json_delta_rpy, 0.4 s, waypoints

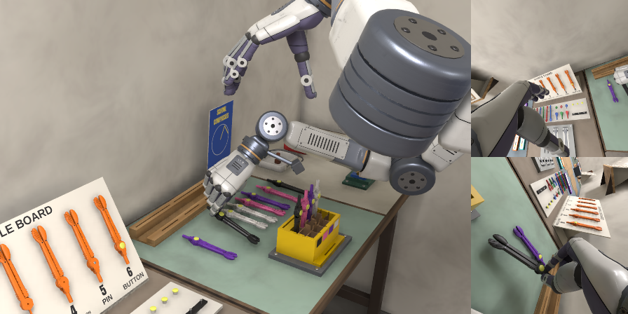R 656 -246 68, 42 -14 -90, 34 94 1, 0, tips 15 38 124, 16 57 126, 6 44 65, -10 41 58, -21 40 52. L 522 20 433, 0 0 -100, -100 0 0, 96, tips 15 12 123, 21 -106 124, 4 -106 125, -13 -107 122, -28 -104 102. Base. Camera 444 787 643, 15 -91 -39, -98 -18 4

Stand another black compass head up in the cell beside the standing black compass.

{"right": {"position": {"x": -55.0, "y": 44.9, "z": 63.9}, "rotation": {"roll": -5.5, "pitch": -19.0, "yaw": 2.2}, "thumb": {"thumb_x": 0.8, "thumb_y": 9.4, "thumb_z": -2.8}, "index": {"index_x": 1.7, "index_y": -10.2, "index_z": -3.3}, "middle": {"middle_x": 0.0, "middle_y": 1.0, "middle_z": -1.0}, "ring": {"ring_x": -0.1, "ring_y": 0.3, "ring_z": -0.4}, "little": {"little_x": 0.3, "little_y": 0.2, "little_z": -0.4}}, "left": {"position": {"x": 0.5, "y": 0.0, "z": -0.3}}, "base": {"forward": 0.1, "left": 0.2, "turn_left": 0.0}}
